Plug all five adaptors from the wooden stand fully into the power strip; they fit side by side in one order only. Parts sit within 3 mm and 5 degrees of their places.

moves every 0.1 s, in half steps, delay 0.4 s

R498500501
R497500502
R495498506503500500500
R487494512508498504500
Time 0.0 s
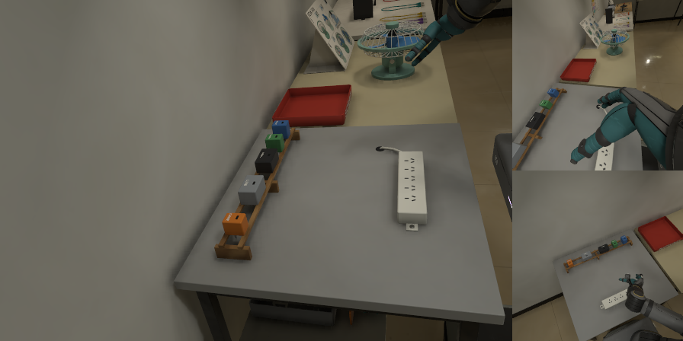C530 R566574467424565503535536587080t513490603i518589604m503590605e669541464

R480488520515496507500
R471482528521494509500
R464476536528492512500e495480476
R456472542537488513500e493476470
R450468544544484513500e490472465
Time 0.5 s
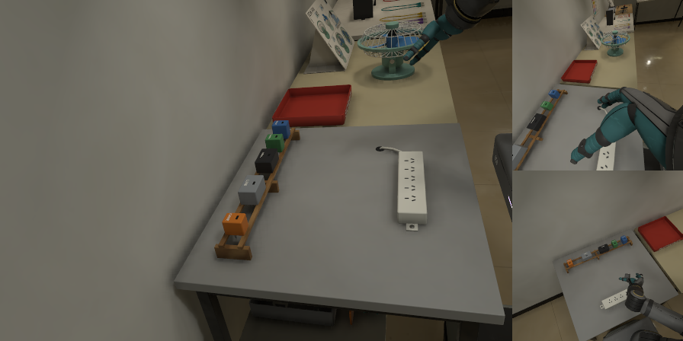C530 R565573468423564505533534588080t513490603i518589604m503590605e668540463

R444466546550478511500e486472463
R439468542556472506500e480468460
R437474536560466498500e475466456
R437486529565458490500e471464454
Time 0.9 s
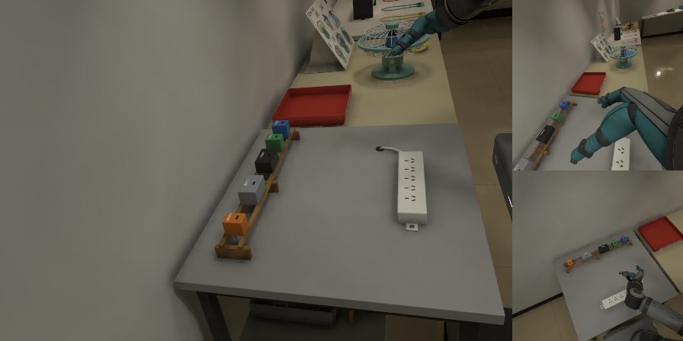C530 R558569475419557511526519595080t513490603i518589604m503590605e667536459

R440502519566452482500e467464452
R445528513566444469500e460464452
R455560506563440454500e454466454
R472594506560436439500e448468456
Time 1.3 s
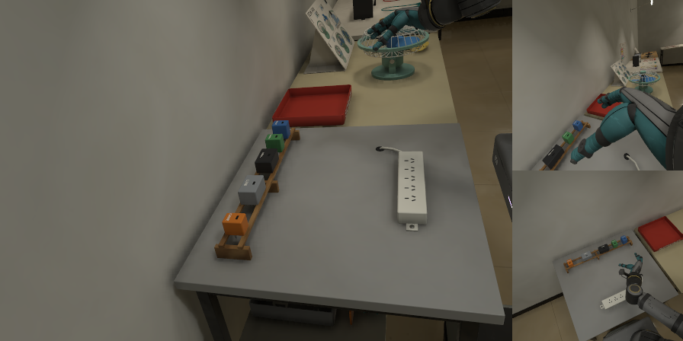C530 R548564481416553514509487599080t513490603i518589604m503590605e663531453

R497626510555436425500e443470460
R531650522548440413500e438474463
R566660543543450407500e436478467
R600650573539466407500e436482470
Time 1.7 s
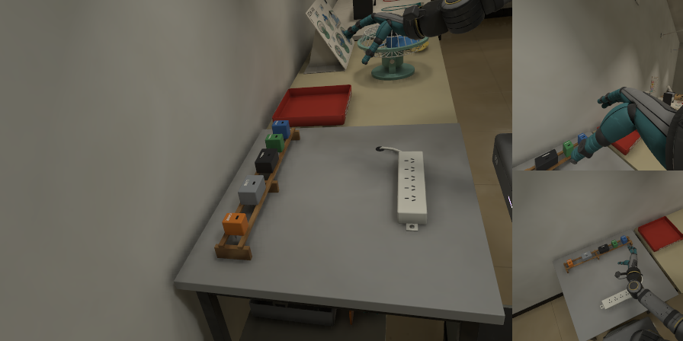C530 R541572483425566510472455585080t513490603i518589604m503590605e656525445

R624620608540484419500e437484474
R630572640542504442500e440488479
R622516663548516475500e448492486
R603462668553518508500e457496492
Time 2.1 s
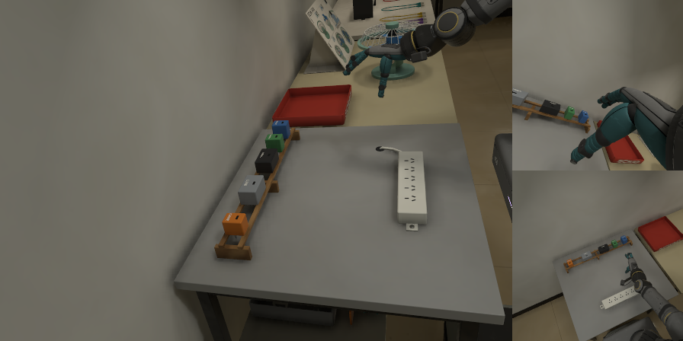C530 R550597488462591513428461558080t513490603i518589604m503590605e646521440

R585426646551508532500e463498497
R572416606542494544500e469498505
R561428560527478544500e472500513
R551456519510468535500e473500520
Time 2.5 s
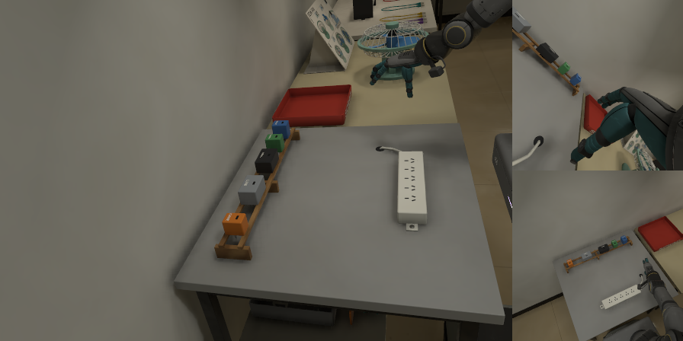C530 R570603513483591538423463553080t513490603i518589604m503590605e638520437

R539492492495460521500e471504531
R528526477486458505500e469506542
R517556473481460494500e470510554
R506574474478462487500e474514563
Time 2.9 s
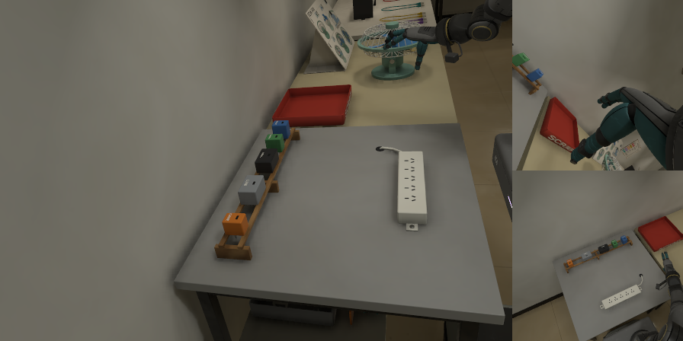C530 R581591527461576552431438538080t513490603i518589604m503590605e634520438

R499584476478466484500e481518569
R496584478481470484500e489522570
R493580480483472487500e497524567
R493570480486476491500e503524562
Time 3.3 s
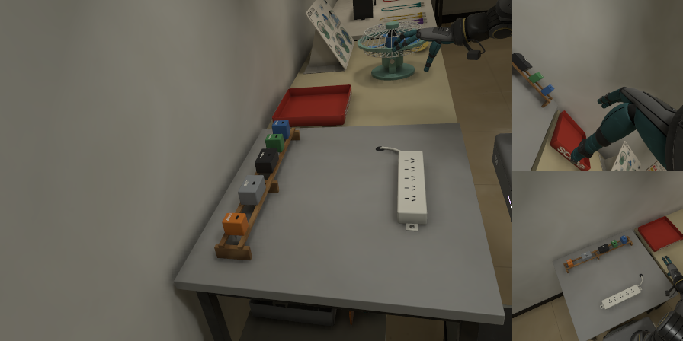C530 R584598523451580535424441528080t513490603i518589604m503590605e629521446

R493558483486478495500e509522553
R494546485488482497500e513520545
R493536488490486500500e513518538
R495526489493488500500e513514528
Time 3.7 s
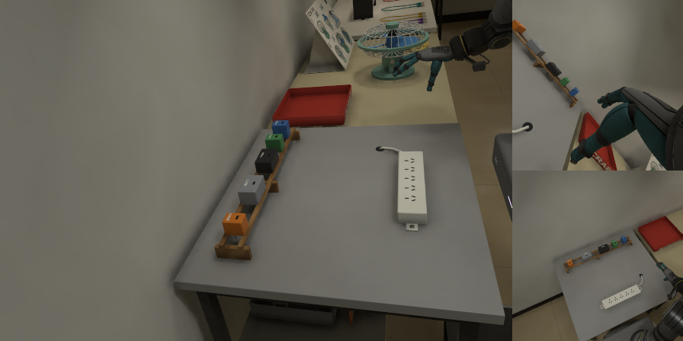C530 R584611519453586519416450520080t513490603i518589604m503590605e627525457

R494516492496492501500
R496510495
R499504498498498501500
hold
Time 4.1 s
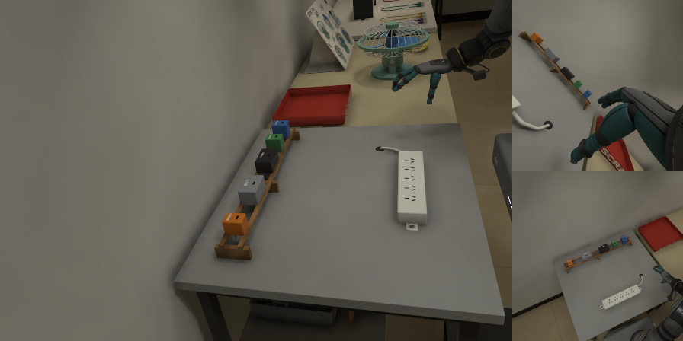C530 R583618516453588510414452515080t513490603i518589604m503590605e629528464

hold
hold
R480500490t500504501i500497501m500496500
R457500479t500509501i500491501m500490500
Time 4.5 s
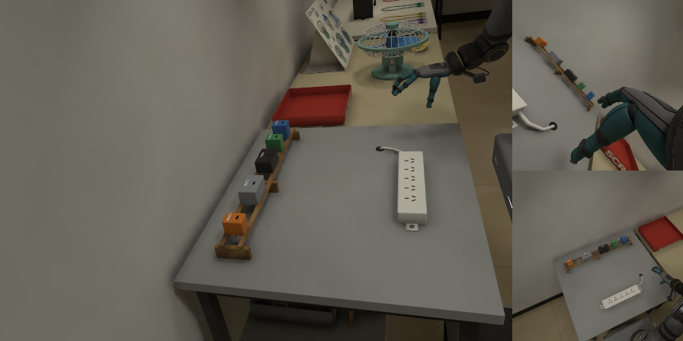C530 R583619516452587508414451514080t513490603i518589604m503590605e630528465

R427500464500502500500t500511501i500489501m500488500
R403500452500504500500t500506500i500495500m500495500
R385502441500504500500t500504500i500497500m500496500
R376502435500504500500t500504500i500498500
R372502433500504500500t500514501i500491501m500494500
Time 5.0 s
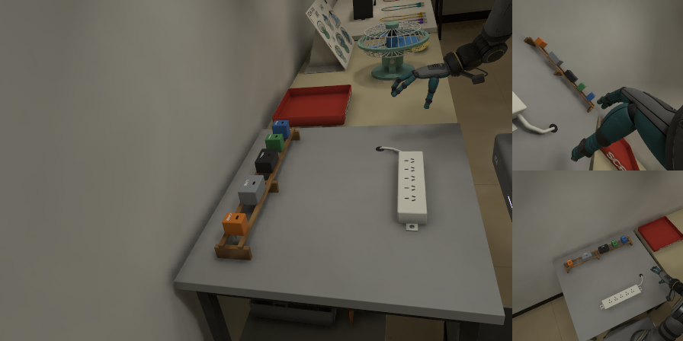C530 R579619514452587508414451514074t513496605i518582606m503583605e629528464

R370500434500506500500t500502500i500499500m500499500
R369502432t500497500
R369502432500506500500
R370502431
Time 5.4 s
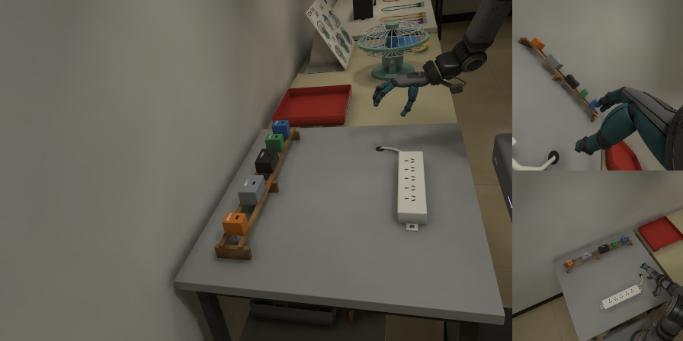C530 R561620505452587509414451516062t513503605i518577606m503577605e623526460

R369502432500506500500
R370504434499506496500
R368504435499506491500
R367504434498504487500
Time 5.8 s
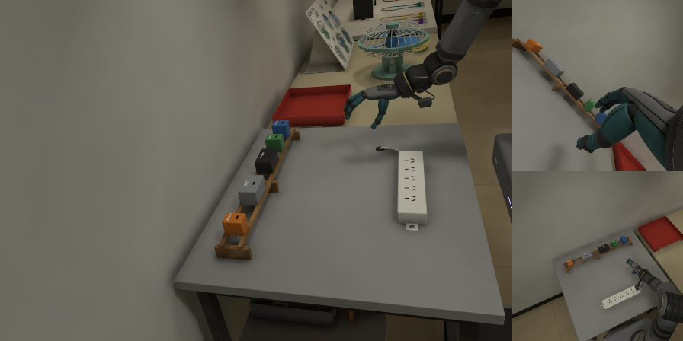C530 R539620494452587510415451518061t513503605i518576606m503576605e616527458

R367504434497504485500
R367504434495504484500
R367504434495504484500
R367506434495504484500
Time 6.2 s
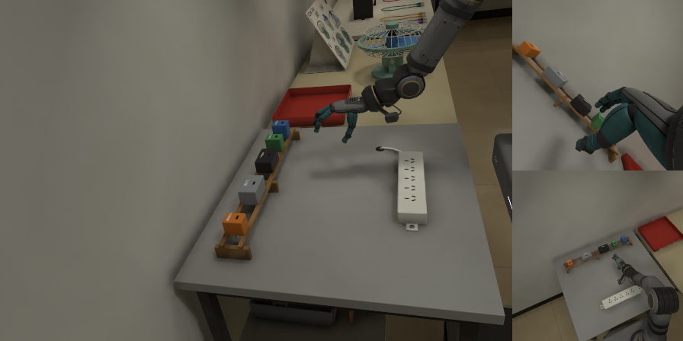C530 R518621484456589511414454521062t513502605i518577606m503576605e606530457

R367506434495504484500
R371506436497504482500
R379502440498504484500
R401500449499502488500
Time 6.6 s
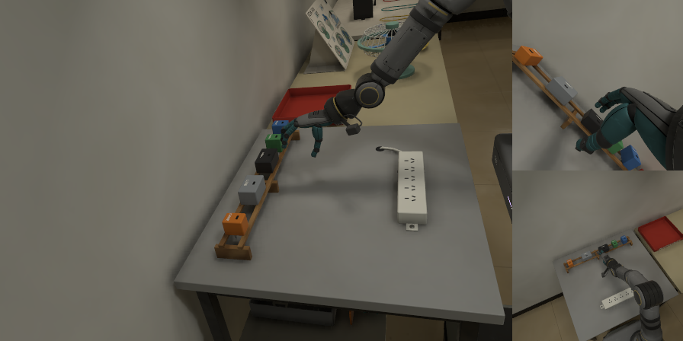C530 R497622473465593509410463524062t513502605i518577606m503577605e592536450

R427496462500502493500
R457496479
hold
hold
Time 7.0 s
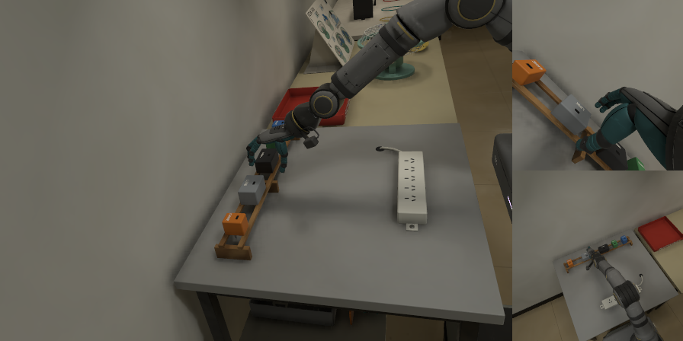C530 R477624463475597507407474527062t513502605i518577606m503577605e579548436

R498500501
hold
hold
hold
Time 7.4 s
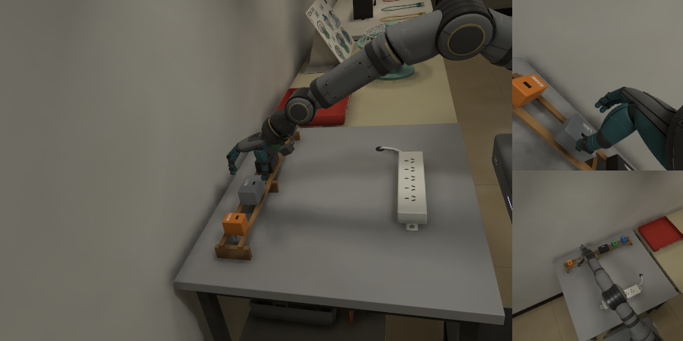C530 R470624459477597507407476528062t513502605i518577606m503577605e575553432

hold
R502498503
hold
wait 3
R499516506501498502500
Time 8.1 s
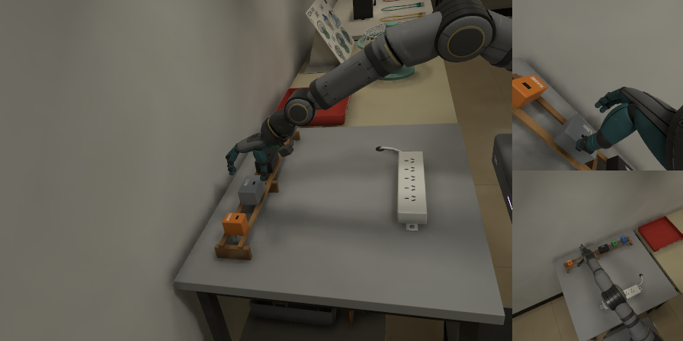C530 R470624459477597507407476528062t513502605i518577606m503577605e575553432

R496534508
R494550509500498503500
R495556506t500501500i500499500m500497500
R496554505t500503500i500496500m500495500
R498546504m500495500
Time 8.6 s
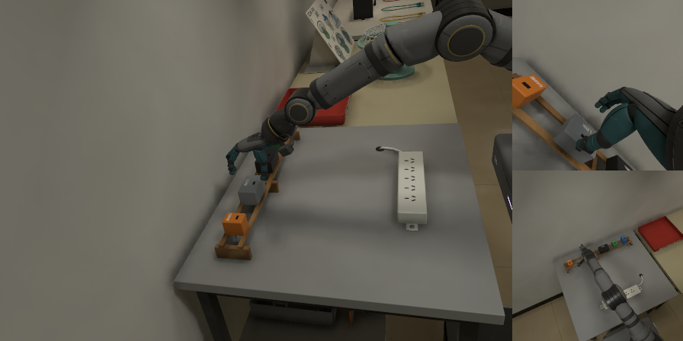C530 R470625459477597507407475528062t513502605i518577606m503577605e575554433

R500530503t500503500i500496500m500495500
Rt500503500i500496500m500495500
Ri500496500m500495500
Rt500503500i500496500m500495500
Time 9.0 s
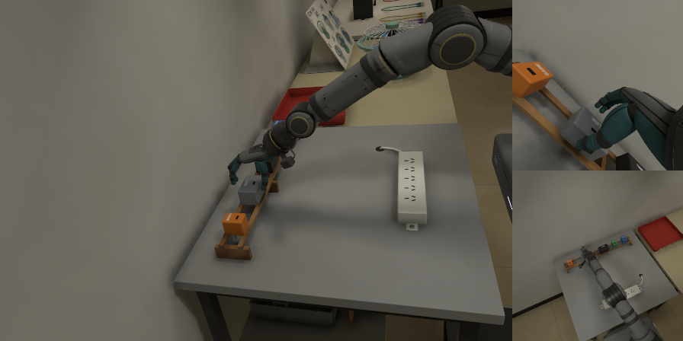C530 R469633460476597507407475527057t513504605i518574606m504573605e573559436

R500500500t500503500i500496500m500495500
Rt500503500i500495500m500498500
Rt500499500i500495500m500501500
Ri500495500m500501500
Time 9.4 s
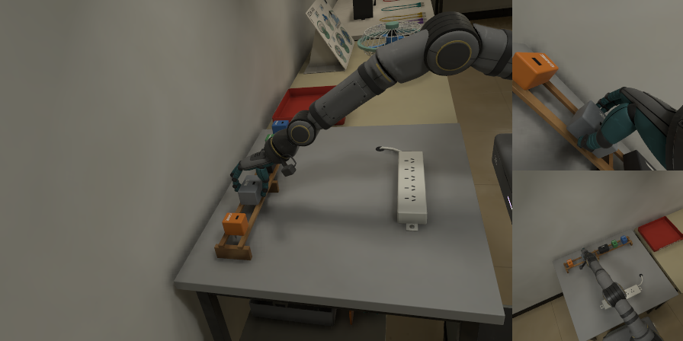C530 R469636460475597507407474527049t513507605i518570606m504567605e572560436

Rt500504499i500498499m500497499
Rt501512499i500494499m500495499
Rt501519498i500491498m500493499
Rt501519498i500490498m500494499
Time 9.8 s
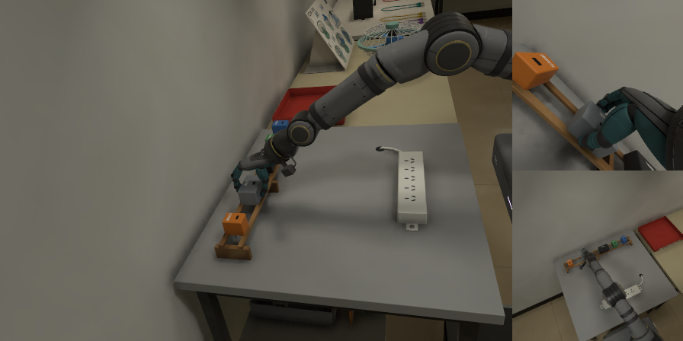C530 R469636460475597507407475527046t513507605i518565606m504566606e572560436

Rt501519498i500488498m500492499
Rt501519497m500492498
R501488502
R501468502
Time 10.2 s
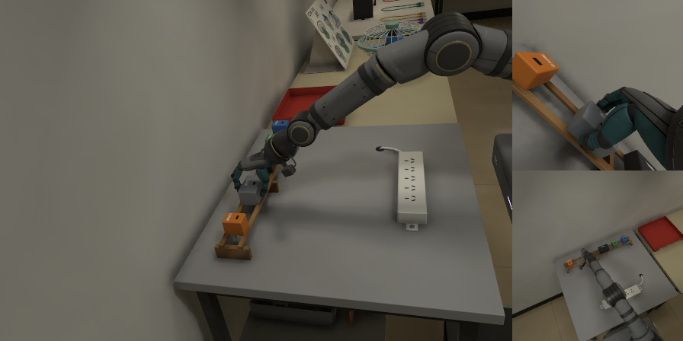C530 R469636460476597507407475527043t513509605i518564605m503565605e572560436

R510452500500492497500
R530444498500478493500
R555452494499458488500
R581462488500436483500
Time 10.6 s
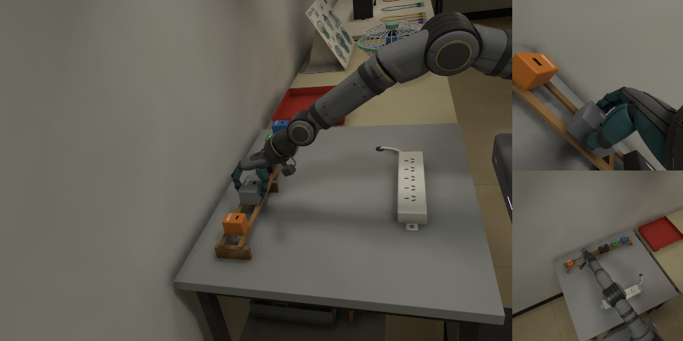C530 R469635460476597507407475527042t513509604i518563605m503564605e572559436

R591468483500418483500e578462644
R597470481501406487500e580484640
R596472482499402496500e574506624
R594476483498402501500
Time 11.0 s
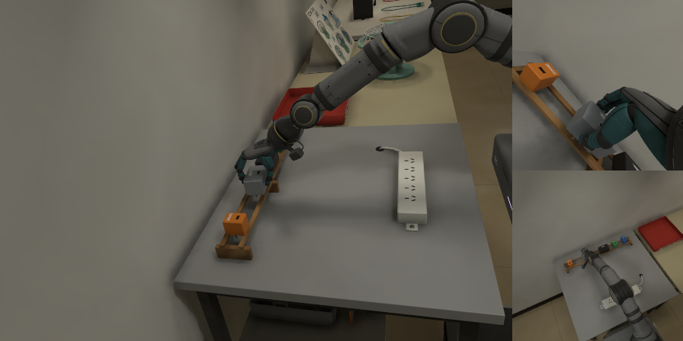C530 R476629459481598503402481510042t513509604i518563605m503564605e579550447

R593480484495402504500
R591484486494402505500
R589488487491402504500
R589492487491404504500
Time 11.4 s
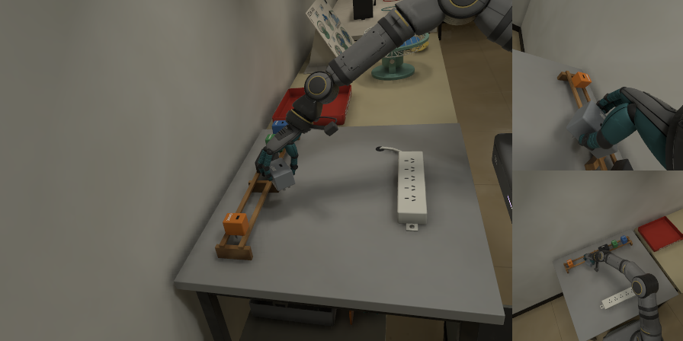C530 R492625456487599496410487459042t513509604i518563605m503564605e591549468

R587494486492404503500
R587496486492404503500
R584498486493404500500
R583498484492404499500
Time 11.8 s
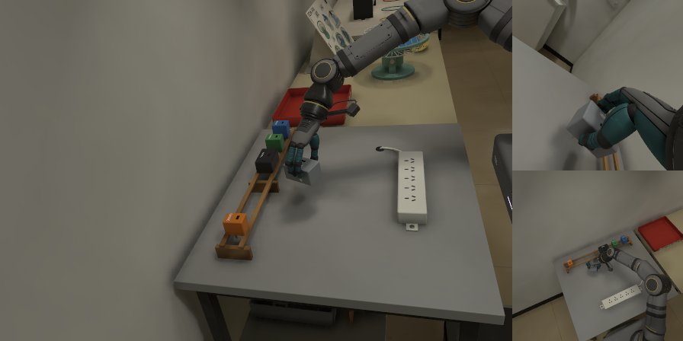C530 R507623453490599486444483419042t513509604i518563605m503564605e597554477

R581500485493404498500
R581500485493404498500
R580502484493402498500
R579502482495402496500
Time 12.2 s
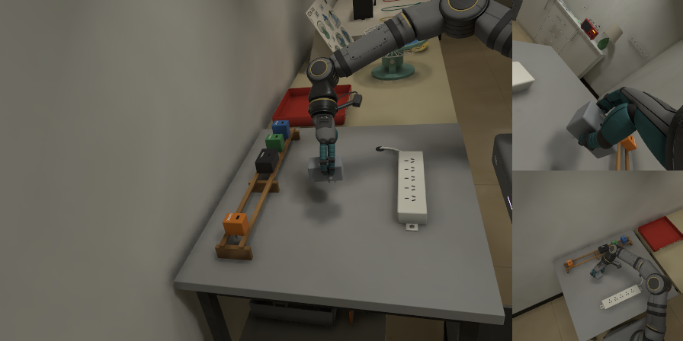C530 R521623450497598479493479402042t513509604i518563605m503564605e595560479

R580502481496402495500
R583502479499404496500
R591504475500406497500
R599504470503410500500
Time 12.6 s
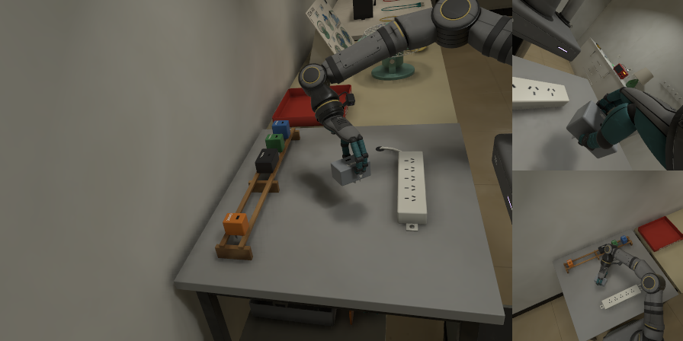C530 R534623448509597478544476413042t513509604i518563605m503564605e590563477

R594504469502420503500
R579502472502438503500
R556502481501458502500
hold
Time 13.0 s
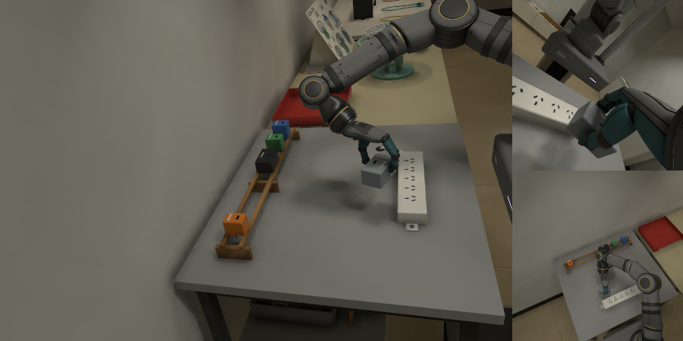C530 R548624444520597486581476447042t513509604i518563605m503564605e589559474

hold
hold
hold
hold
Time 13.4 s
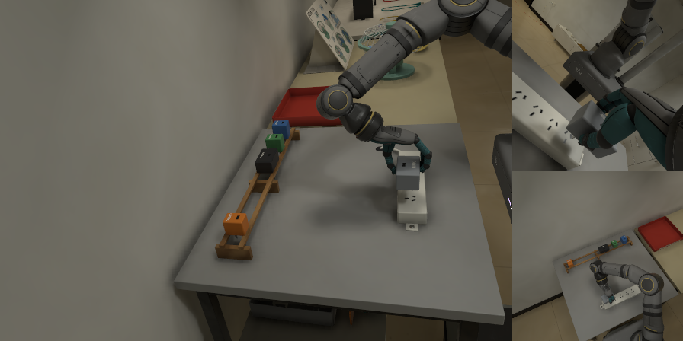C530 R559624441521598493593478471042t513509604i518563605m503564605e591554472

hold
hold
R499500498
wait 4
R503514500498500501500
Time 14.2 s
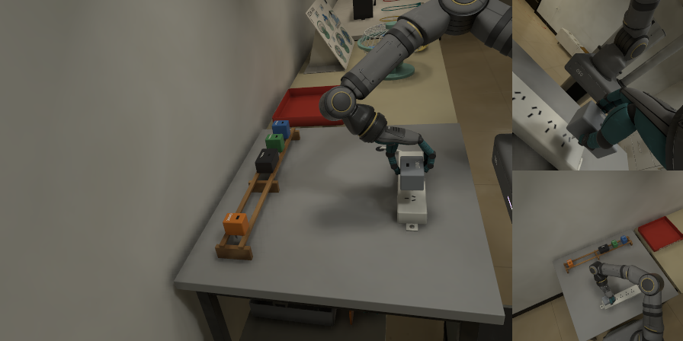C530 R559624440521597494594478473042t513509604i518563605m503564605e591554472

R503528500496500501500
R504538499
R502536499496502501500e494526512
R502528499
R500520500
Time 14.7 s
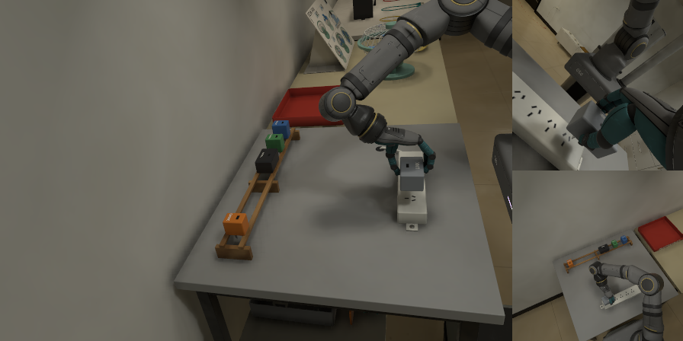C530 R559626440521598493594478473042t513509604i518563605m503564605e591555473

R500514500
R500512500
R500512500
R500510500
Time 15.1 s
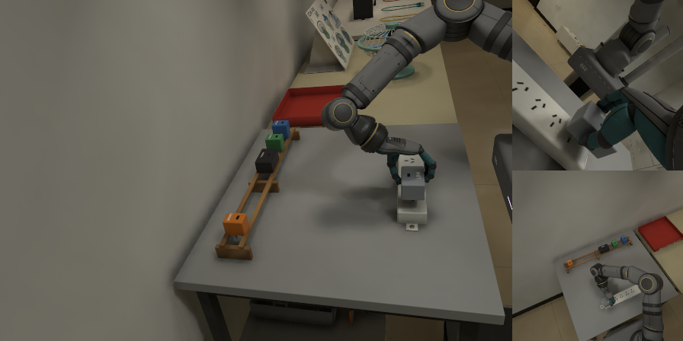C530 R560631440521597491593477473042t513509604i518563605m503564605e590559474

hold
R501504502
hold
hold
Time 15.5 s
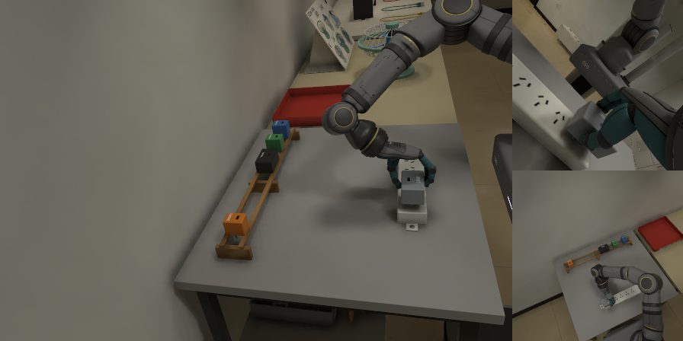C530 R560634440521597491593478472042t513509604i518563605m503564605e589560474

hold
Rt502524496i499486497m501491497
R500504500t503533492i499480495m501488496
R500508500t503534491
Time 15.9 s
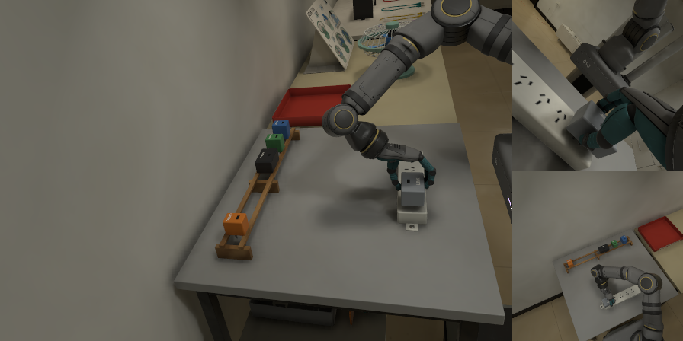C530 R560634440521597491593478472042t513509604i518563605m503564605e589560474

R500512500t503535490i499479494m500487496
R500514500
R500514500
R500514500
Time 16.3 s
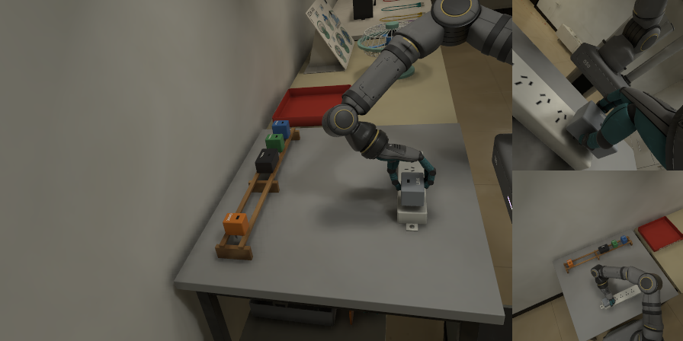C530 R560635440521597491593478472041t513509604i518563605m504563605e589560474

R500516500
R501518502
R501520502
R500522500
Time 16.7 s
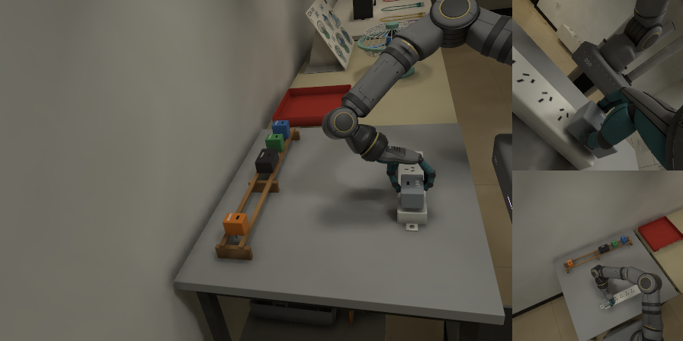C530 R559636440521597491593478472041t513509604i518563605m504563605e589561474

R500522500
R500522500
R503524500
R503526500
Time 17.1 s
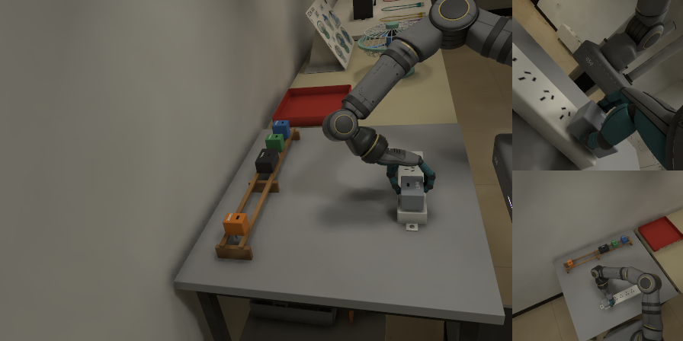C530 R559638440520597491594478472041t513510604i517563605m504563605e588562474

R498498501
R500498500
hold
R500500500
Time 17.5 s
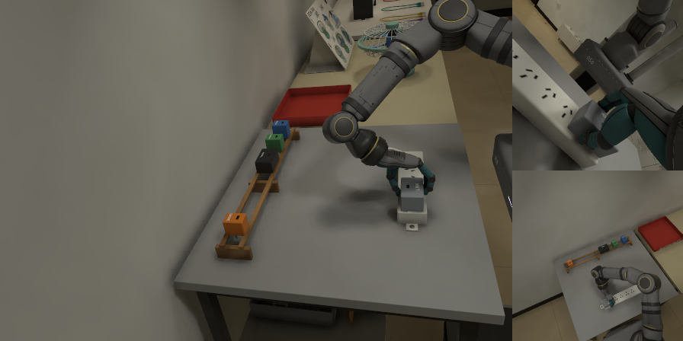C530 R559639440520598491594478472041t513510604i517563605m504563605e588562474

hold
hold
R503500500t502524496i500484497m500491498
Rt500507500i500495500m500497500
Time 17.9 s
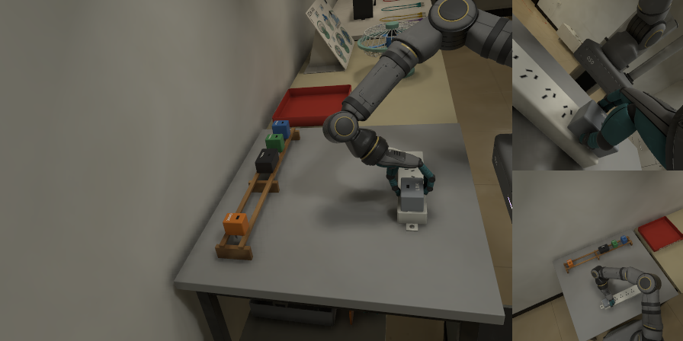C530 R559638440520598491594478472041t513509604i518563605m504564605e588562474

Rt500499500i500501500m500501500
Rt500499500i500502500
R500500500t500499500i500502500m500502500
Rt500499500i500502500m500503500
Rt500496500i500506500m500506500
Rt500493500i500511500m500510500
Rt500495500
R501486502t500498500
R501466502t500501501m500502500
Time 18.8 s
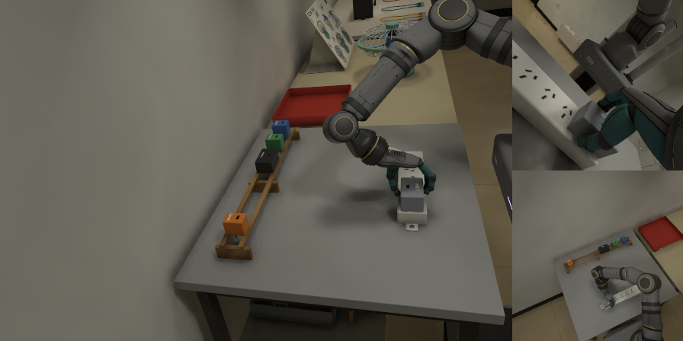C530 R560638440521597491593478472048t513506604i518566606m504567605e588562474

R495438506500504500500
R487416512500510500500t500501500
R476422528500530500500
R463444542502554499500
